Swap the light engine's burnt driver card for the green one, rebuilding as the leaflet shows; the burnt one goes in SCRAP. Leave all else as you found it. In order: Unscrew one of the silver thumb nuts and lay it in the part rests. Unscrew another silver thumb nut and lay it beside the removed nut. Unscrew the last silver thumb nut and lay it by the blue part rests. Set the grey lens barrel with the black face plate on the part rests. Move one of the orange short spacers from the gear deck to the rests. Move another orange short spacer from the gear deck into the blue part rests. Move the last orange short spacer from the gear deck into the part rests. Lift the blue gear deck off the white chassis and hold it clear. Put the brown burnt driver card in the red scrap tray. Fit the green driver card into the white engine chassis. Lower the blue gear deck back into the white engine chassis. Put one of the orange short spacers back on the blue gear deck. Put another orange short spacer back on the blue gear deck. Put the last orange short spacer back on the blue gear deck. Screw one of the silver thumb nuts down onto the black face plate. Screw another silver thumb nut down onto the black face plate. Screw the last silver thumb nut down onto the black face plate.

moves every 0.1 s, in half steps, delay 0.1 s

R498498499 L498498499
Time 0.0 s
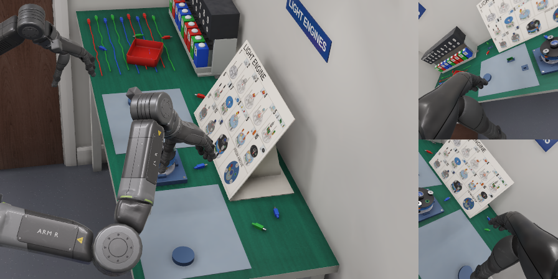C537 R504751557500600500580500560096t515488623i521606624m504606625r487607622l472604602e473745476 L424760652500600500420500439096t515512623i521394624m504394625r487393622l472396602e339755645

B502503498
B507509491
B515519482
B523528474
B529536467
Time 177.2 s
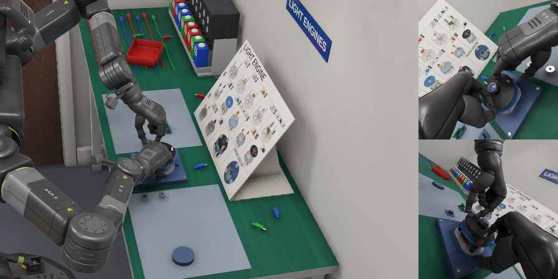C537 R487798607525584548538446575029t515516625i515577625m506544574r490540566l479539559e458754489 L481792626501600500402501518006t515468624i516440626m506456573r490460565l479461559e428723703

L498498499500400500500t501488496m500500497r500500497l501499497
L498498499501386498500m500500497r500500497l501500498e550480403
L498498501500384500500m500500497l500500498
L498498501500384500500t503489497m500500497r500500497l500500498e541498401
L498498501500384500500
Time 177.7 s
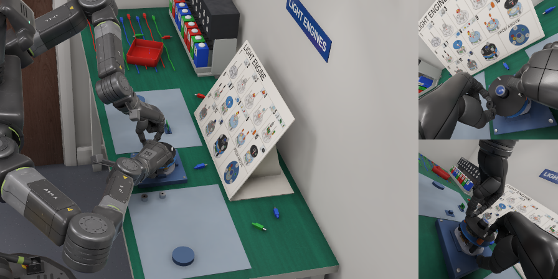C537 R487798607525584548538446575029t515516625i515577625m506544574r490540566l479539559e458754489 L481793626500600500417500444005t514468624i516440625m506456568r490460561l479461554e438719685

L498498501502384499500m500500497r500499497l500499498e531514417
L498498501501384502500e523512425
L498498501500384500500m500500497e523536450
L498498501500408500500m500499498r499499499l500499499e525558477
L498498501499450502500
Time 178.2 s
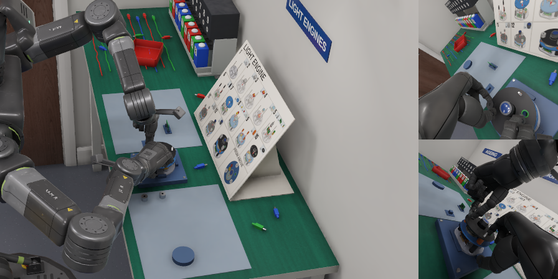C537 R487798607525584548538446575029t515516625i515577625m506544574r490540566l479539559e458754490 L481792626501600500502500400005t514467624i516440625m506456564r490459557l479460552e445723666

Ri501493499 L498498501
Lr500499499
hold
Lt502492498i502509498
Lt500497499i500503499
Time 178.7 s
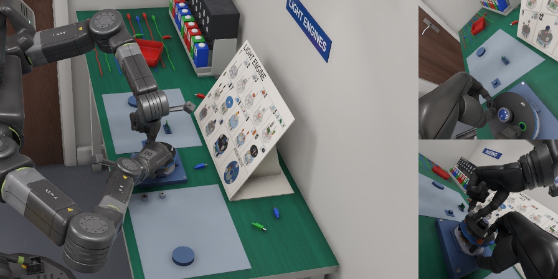C537 R487798607525584548538446575029t515516625i515577625m506544574r490540566l479539559e458754490 L480793626500600500523500403005t515467624i516440625m506455563r490458556l478459551e447728666

L498498501499508498500t500501500i500499500r500501500
L500496500499544498500t500502500e487460504
L498496501500586500500t500502500i500499500e472428510
L499496502502610499500t500503500i500499499
L497498503500614500500t500502500i500499499
L499500502500614500500
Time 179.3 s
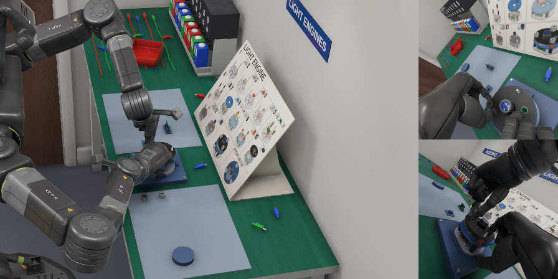C537 R487798607525584548538446575029t515516625i515577625m506544574r490540566l479539559e458754490 L481792626500600500475500403009t515470624i515437626m506455563r490459556l478459551e443718668

Ri500493500 L499498502500616500500
L499498502500614500500i499499500m500500503r500500503l500502502
L499498502500614500500t500501500m500501506r500501503l500502505e455510602
L497498503500614500500i500499500m500501504r500501507l500500504
Ri501494500 L499498502500608500500m500501506l501500503e449520593
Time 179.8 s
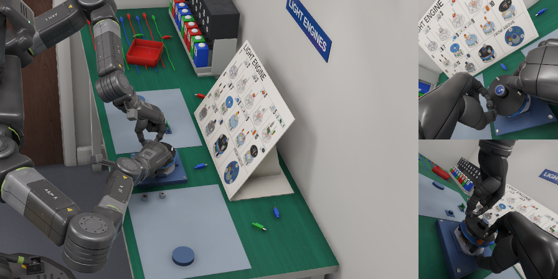C537 R487798607525584548538446575029t515516625i515576626m506544574r490540566l479539559e458754489 L481793626500600500405500468011t515471624i515435625m506455566r490459559l478461553e435718690

L499498502498572499500m500500505
Ri501495500 L499498502498532499500m500500505r500500502l500500502
Lr500500502l500500502
Ri501495499 L500498500m500500502
Ll500500502
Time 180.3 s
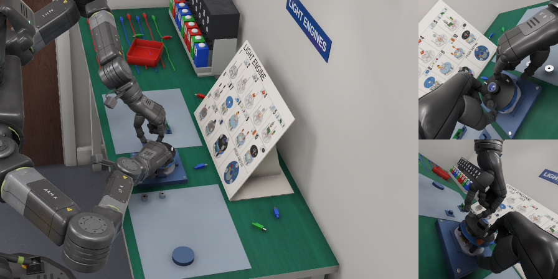C537 R487798607525584548538446575029t515516625i515576626m506544574r490540566l479539559e458754489 L480792626501600500402501520011t515472624i515434625m507456573r490460565l478460557e428721703

Lt501497501i500503501r500500501l501501502
L498500501501498502500
Lt500496500i500504500
Lt500495500i500507500
Ri500495500 Lt500499500
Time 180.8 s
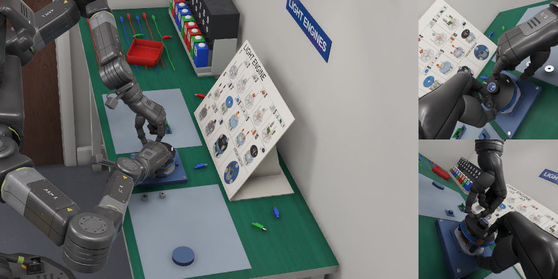C537 R487798607525584548538446575029t515516625i515576625m506544574r490540566l479539559e458754489 L481792626500600500402500519007t515469625i515438626m507456574r490460566l479461560e428721702

Lt500498499i500502499
L499500502500476500500t501494498i501506497m500500499r500499499l500499499
L499500502500434500500t501489497i502509496m500500497r500500497l500500497e529482448
L498498501500400500500t501487496i502512496
L498498501502386499500m500500497r500500497l501500497e549476399
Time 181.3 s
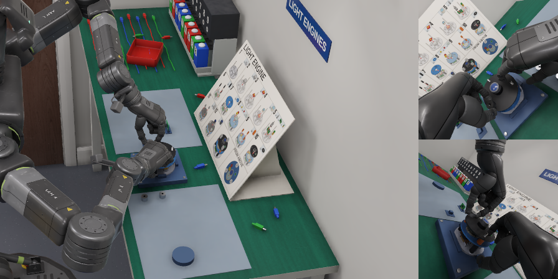C537 R487798607525584548538446575029t515516625i515576626m506544574r490540566l479539559e458754489 L481793626499600500400499491005t514468624i516440625m507456572r490460564l479461558e431720698

L498498501502384499500i501511497m500500497r500500497l501499497
Ri501495499 L498498501502384499500t503489497m500500497r500500497
L498498501500384500500t504489497m500500497r500500497l500500498e536510411
L498498501500384500500m500500497r500500497l500500498
L498498501500382500500e523516432
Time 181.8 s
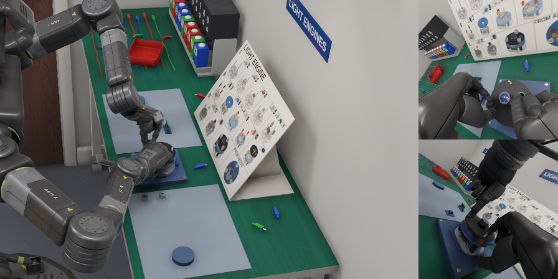C537 R487798607525584548538446575029t515516625i515577625m506544574r490540566l479539559e458754490 L481793626500600500454500411005t514468624i516440626m507456568r491460560l479460554e442719675

L498498501500384500500m500500497r500499498l500499498e527548455
L498498501500408500500e526564480
Ri501495500 L498500501500450500500m500500497r499499498
hold
Li502511496m500499498r499499499l500499499
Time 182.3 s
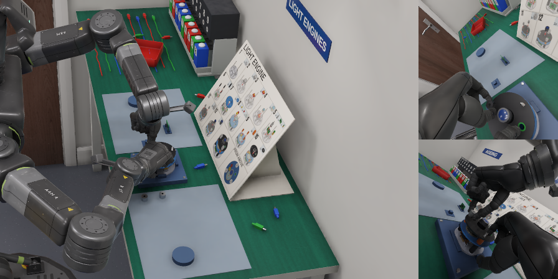C537 R487798607525584548538446575029t515516625i515577625m506544574r490540566l479539559e458754490 L481792626500600500524500403005t514467624i515440626m507456564r490459557l479459552e447728666

L498498501
Lt502492498i501509497
Lt500497499i500503499m500501500
L498498501500508500500t500501500i500499500m500501501r500501500l500501501
L498498501500544500500t500502500i500499500e488464503
L498498501500586500500t500502500i500499500e473434516
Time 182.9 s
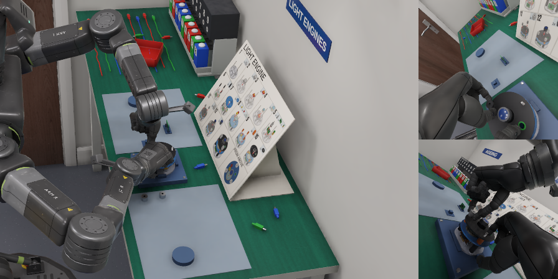C537 R487798607525584548538446575029t515516625i515577625m506544574r490540566l479539559e458754490 L481793626500600500519500402007t514468624i515438626m507456563r490459557l478459552e447728666

L499496502500610500500t500503500i500499500e468434534
L497496503500614500500t500503500i499497500
L499498502500614500500t500502500
Ri500494500 L499500502500618500500i500498500m500501503r500500502l501501502
L499498502500618500500m500501507r500499505l501501504
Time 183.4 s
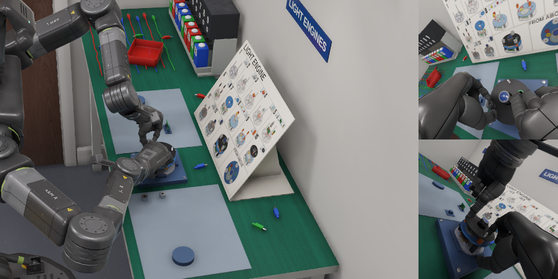C537 R487798607525584548538446575029t515516625i515577625m506544574r490540566l479539559e458754490 L481793626500600500432500427012t514472624i515434626m507456564r490460557l478459552e441717676

L497498503498616501500r500500505l501501503
L496498501498614501500t501501500e449518601
L499498502500608500500m499500502r500500502l500500502
L501496502499570498500m499500502r500500502
L501498502499530498500r500500502
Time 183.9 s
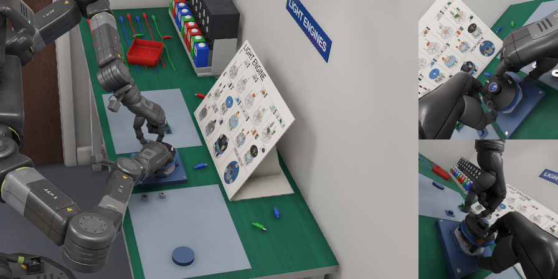C537 R487798607525584548538446575029t515516625i515577626m506544574r490540566l479539559e458754489 L480792626500600501401500514012t515472624i515434626m506457571r490460562l478461556e430720699

Lm500500502r500500502l500500502
Lm500500502r500500502
Lr500500502
Ri501495499 Lt500496500i500507499m500499502l501500501
Lm500499501
hold
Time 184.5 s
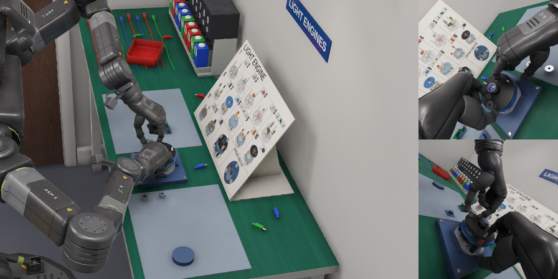C537 R487798607525584548538446575029t515516625i515577626m506544574r490540566l479539559e458754489 L481792626501600500402501520011t515472624i515435626m506457574r490460566l478461559e428722703

Lt500497500i500502500
Lt500499500
Lt500494498i501506498m500500498r500500498l500500499
L499500502501476502500t501490497i502511496m500500497r500500497l500500497
L499500502499432502500m500500497l501500497e529480448
L498498501500398500500i502511497m500500497r500500497
